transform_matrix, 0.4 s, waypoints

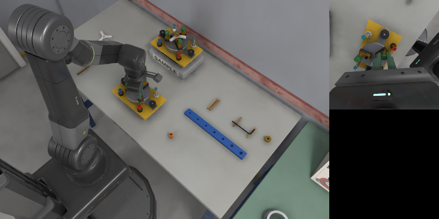R 394 43 125, 1 0 -100, -86 -50 -1, 16. Base. Camera 34 -464 1068, 35 35 -87, 69 -72 -1
matrix: 0.505 -0.863 0.010 0.394 -0.863 -0.505 0.002 0.043 0.004 -0.009 -1.000 0.125; gripper: 0.016
base: 0.000 0.000 0.000

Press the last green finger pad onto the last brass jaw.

matrix: 0.504 -0.864 0.009 0.394 -0.864 -0.504 0.000 0.044 0.005 -0.008 -1.000 0.127; gripper: 0.027
